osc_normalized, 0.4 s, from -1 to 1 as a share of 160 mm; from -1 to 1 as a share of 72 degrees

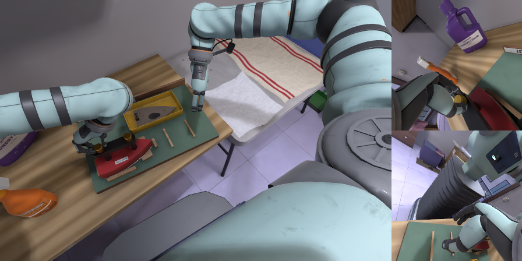R 395 -236 178, 0 0 -100, -78 63 0, 44, tips 12 11 105, 18 68 105, 4 68 105. L 415 79 137, 0 0 -100, -9 -100 0, 15, tips 13 -24 104, 18 -50 106, 4 -52 105. Base. Camera 88 -37 619, 43 -27 -86, -49 -87 3

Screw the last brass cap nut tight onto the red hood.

[0.003, 0.000, 0.001, 0.000, 0.000, 0.000, -0.11, 0.000, 0.000, 0.000, 0.000, 0.000, 0.000, 0.000, 0.000, 0.000, 0.003, -0.006, 0.003, -0.002, -0.003, -0.334, 0.99, 0.000, 0.000, 0.000, 0.000, 0.000, 0.000, 0.000, 0.000, 0.000, 0.000, 0.000, 0.000]
